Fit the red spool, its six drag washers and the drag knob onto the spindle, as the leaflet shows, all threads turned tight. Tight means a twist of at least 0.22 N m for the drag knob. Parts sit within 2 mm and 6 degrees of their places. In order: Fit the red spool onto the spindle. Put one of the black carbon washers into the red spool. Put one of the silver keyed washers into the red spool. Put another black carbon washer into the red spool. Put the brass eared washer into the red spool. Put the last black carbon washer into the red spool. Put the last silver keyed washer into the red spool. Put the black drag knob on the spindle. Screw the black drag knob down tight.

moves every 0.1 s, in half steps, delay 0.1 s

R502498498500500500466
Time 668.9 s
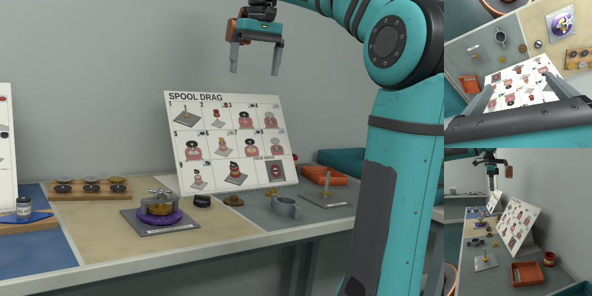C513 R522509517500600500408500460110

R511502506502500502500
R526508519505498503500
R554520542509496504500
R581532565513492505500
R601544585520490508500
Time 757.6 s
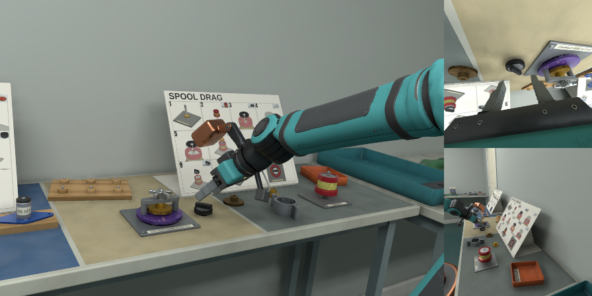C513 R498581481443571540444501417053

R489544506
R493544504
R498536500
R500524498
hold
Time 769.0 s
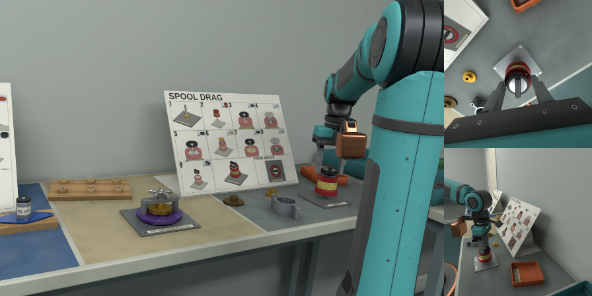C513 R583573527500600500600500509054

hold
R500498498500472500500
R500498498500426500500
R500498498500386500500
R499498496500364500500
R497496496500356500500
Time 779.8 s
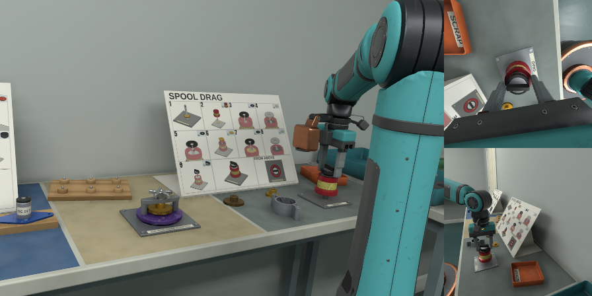C513 R583573527500600501557500418054

R500498498500382500500
R500498498500428500500
hold
hold
hold
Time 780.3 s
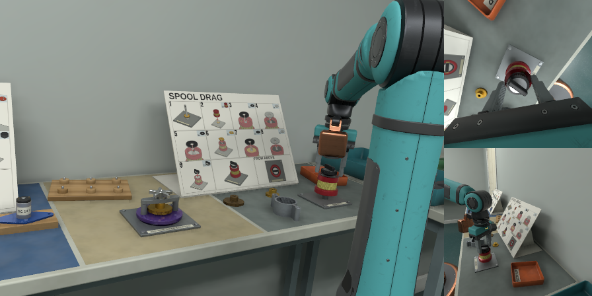C513 R583573527500600501594501467054

hold
R500496498500500500460
R500496498500500500460
R500496498500500500460
R500498498500500500490
R500498498500510500490
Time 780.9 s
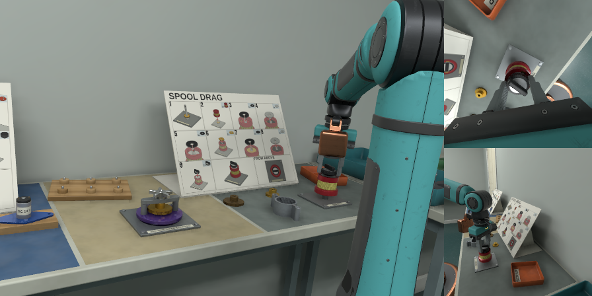C513 R583573527500600500594501467042

R500498498500552500490
R500498498500596500500
R500498498500628500500
R500498498500640500500
R500498498500644500500
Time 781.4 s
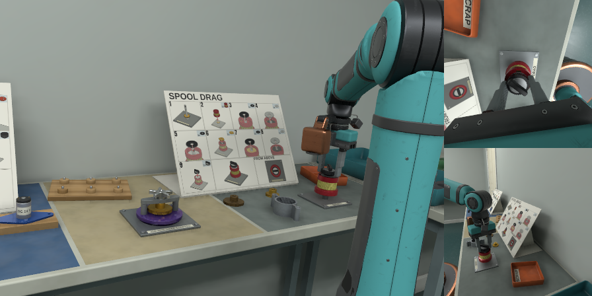C513 R583573527500600501565501424042

R500498498498646500500
R500498498498646500500
R500498498498646500500
R500498498500646500500
R498498498498646500500
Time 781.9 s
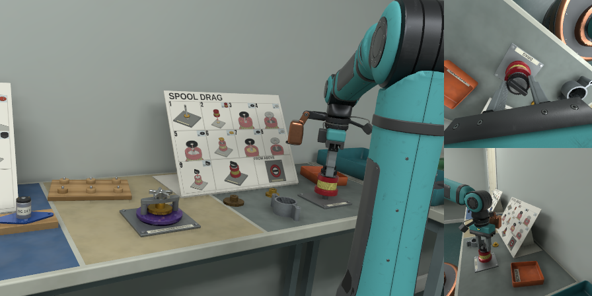C513 R583573527500600500468500405042

R498498498498646500500
R498498498498646500500
R500498498500648500500
R500498498500648500500
R500498500500646500500
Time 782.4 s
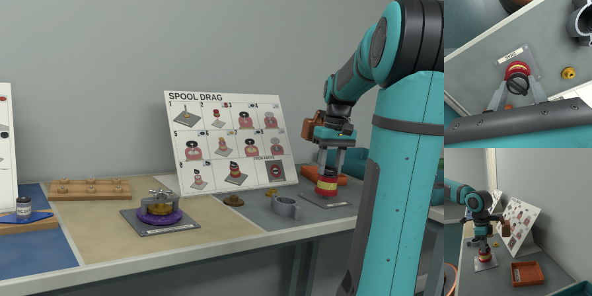C513 R583574527500600500400500491042

R500498500500646500500
R500498500500646500500
R500498500500646500500
R500498500500646500500
R500498500500646500500
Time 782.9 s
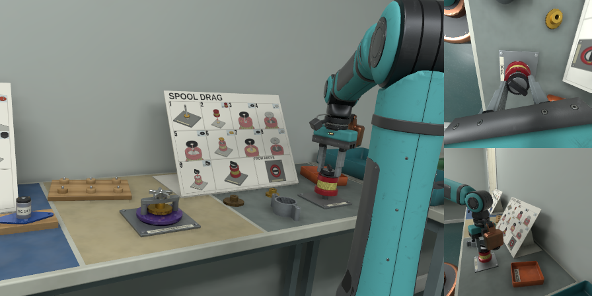C513 R583574527500600499434500575042

R500498498500648500500
R500498498500648500500
R500498498500646500500
R500498498500646500500
R500498498500646498500
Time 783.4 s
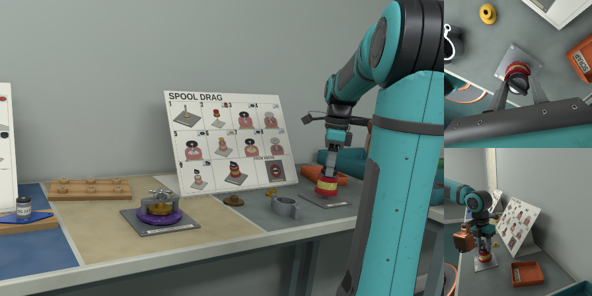C513 R583574527499600500532500595042

R500498498500646498500
R500498498500646500500
R500498498500636500500
R500498498500596500500
hold
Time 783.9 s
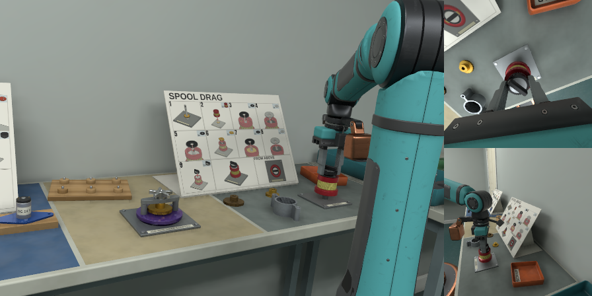C513 R583574527500600500597500522042

hold
R500498498500506500500
hold
hold
R500498498500500500511
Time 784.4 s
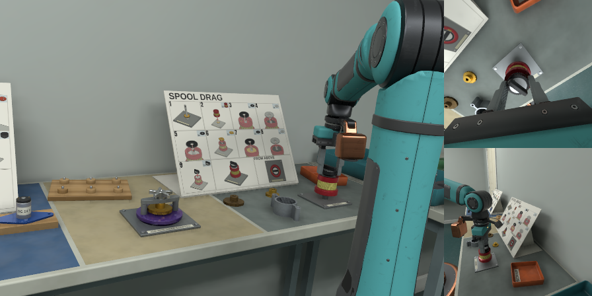C513 R583574527500600500600500508042

hold
hold
hold
hold
R500496498500470500500
R500496498500426500500
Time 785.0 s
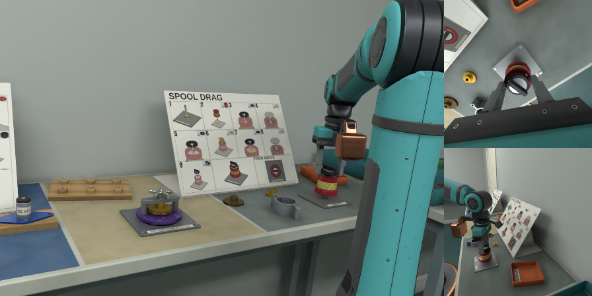C513 R583574528500600500600500509053

R500496498500386500500
R499498496500364500500
R499498496500356500500
R499498496502354500500
R500498498502354500500
